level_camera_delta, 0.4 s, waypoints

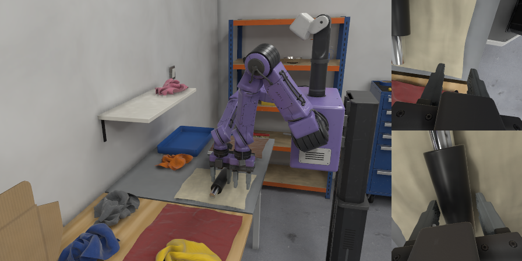R 95 701 1372, 0 100 0, -95 0 32, 62. L 169 650 1221, 0 100 0, 95 0 -32, 40. Base. Camera 732, -1 32 95, 100 3 0

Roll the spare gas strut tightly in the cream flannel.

R500489500500500500500 L499502501500500500500 B500500500
